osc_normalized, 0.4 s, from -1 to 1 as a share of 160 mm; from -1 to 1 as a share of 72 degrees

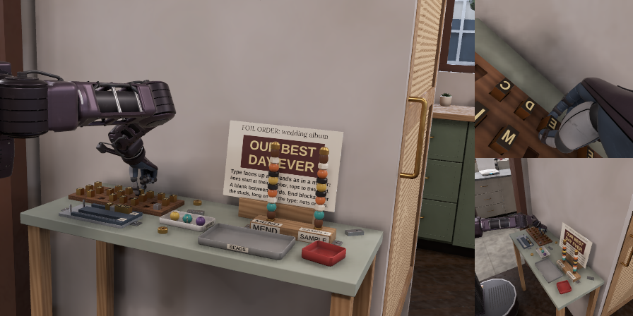R 600 39 26, 0 0 -100, 99 14 0, 5, tips 13 27 104, 13 53 105, 6 37 61, -8 34 54, -18 33 49. Base. Camera -541 -975 462, 83 51 -21, 53 -85 5

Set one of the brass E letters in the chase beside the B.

[0.001, -0.001, 0.039, 0.000, 0.000, 0.000, 1.00, 0.007, 0.035, -0.014, 0.005, -0.023, -0.010, 0.000, 0.001, -0.018, 0.000, 0.000, -0.015, 0.005, 0.000, -0.009, 0.000, 0.000, 0.000]
